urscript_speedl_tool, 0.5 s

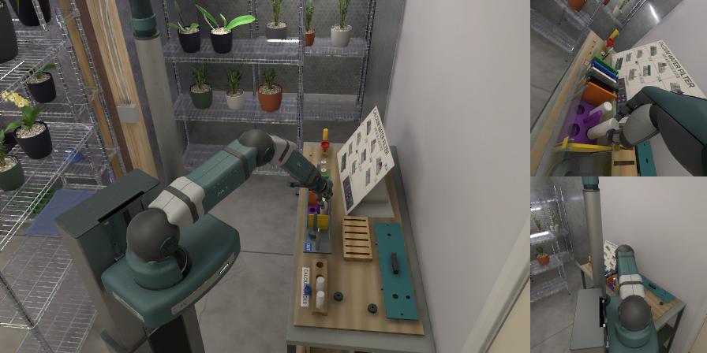R 190 1107 1192, 10 99 -5, 54 -2 84, 8, tips 15 31 124, 15 65 126, 7 44 66. Base. Camera 1236, -2 63 77, 100 3 0

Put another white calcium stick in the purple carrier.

speedl(in_tool([0.003, 0.001, 0.009, -0.06, 0.00, 0.02]), a=5)
rq_move(255)
set_thumb([0.000, 0.000, 0.000])
set_index([0.000, 0.000, 0.000])
set_middle([0.000, 0.000, 0.000])
set_base([0.000, 0.000, 0.000])
